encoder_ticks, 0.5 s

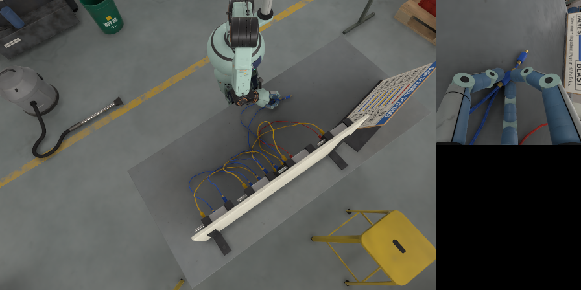R joints 35 48 126 -110 -58 62, 343 -22 870, 22 78 -58, 92 3 40, 13, tips 0 -15 146, 11 6 144, -12 11 147. Torso joints 314. Base. Camera 835 -601 2083, -35 14 -93, 55 83 -8
2450,2600,3480,800,1391,2748,13,0,-15,146,11,6,144,-12,11,147,314,0,0,2048

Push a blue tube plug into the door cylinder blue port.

2442,2615,3473,812,1395,2740,10,0,-12,146,11,7,146,-10,5,147,314,0,0,2048
